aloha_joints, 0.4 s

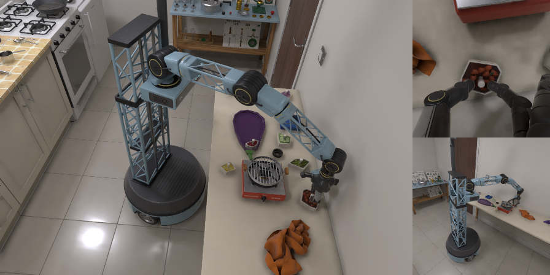R joints 16 75 12 46 -10 62 -106, 950 -173 68, -1 5 -100, -15 99 5, 26, tips 0 -26 176, 30 123 159, 0 23 178, -30 125 157. Torso joints 605. Base. Camera 732 -1133 1278, -24 65 -72, 92 40 5
[0.283, 1.306, 0.208, 0.798, -0.179, 1.075, -1.858, 0.17, 0.000, -0.026, 0.176, 0.030, 0.123, 0.159, 0.000, 0.023, 0.178, -0.030, 0.125, 0.157, 0.605, 0.000, 0.000, 0.000]

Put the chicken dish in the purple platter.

[0.283, 1.311, 0.207, 0.800, -0.180, 1.065, -1.858, 0.18, 0.000, -0.027, 0.175, 0.030, 0.125, 0.156, 0.000, 0.024, 0.178, -0.030, 0.125, 0.156, 0.605, 0.000, 0.000, 0.000]
